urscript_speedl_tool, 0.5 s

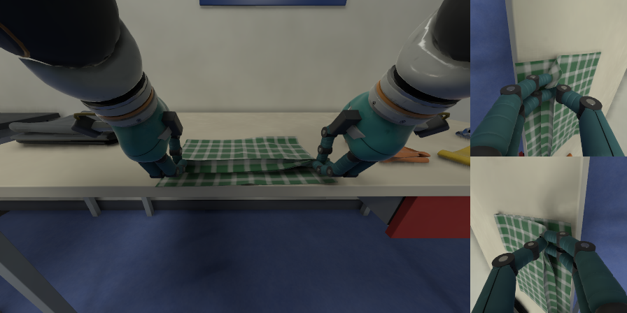R 170 141 264, -1 80 60, 0 60 -80, 0, tips 0 -11 145, 12 2 146, -12 2 147. L -113 142 265, 0 79 61, 0 -61 79, 0, tips 0 8 146, 12 -4 147, -12 2 144. Base. Head 0 26. Camera 975, 0 44 90, 100 0 0

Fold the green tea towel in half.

speedl(in_tool([0.000, 0.000, 0.003, -0.44, 0.00, 0.00]), a=5) # right
rq_move(192) # right
set_thumb([0.000, -0.048, 0.008]) # right
set_index([0.000, 0.061, 0.009]) # right
set_middle([0.000, 0.062, 0.008]) # right
speedl(in_tool([0.001, 0.000, 0.004, 0.44, 0.00, 0.00]), a=5) # left
rq_move(190) # left
set_thumb([0.000, 0.052, 0.008]) # left
set_index([0.000, -0.061, 0.006]) # left
set_middle([0.000, -0.053, 0.007]) # left
set_base([0.000, 0.000, 0.000])
set_head([0.00, 0.00])
